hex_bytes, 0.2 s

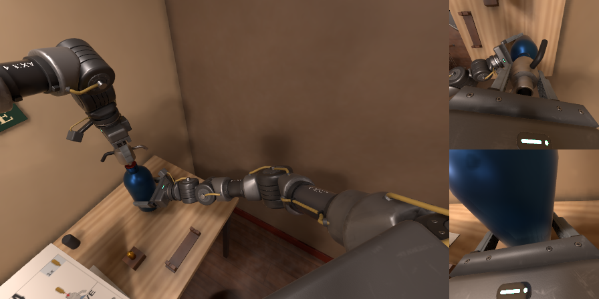R -315 666 423, -93 31 17, 18 0 98, 96. L -310 444 421, 0 100 1, -69 -1 73, 51. Base. Camera 741, 0 71 70, 100 0 0

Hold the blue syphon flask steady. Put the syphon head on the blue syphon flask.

8008008008008008003897F28098668147FF7FE9F9800800800
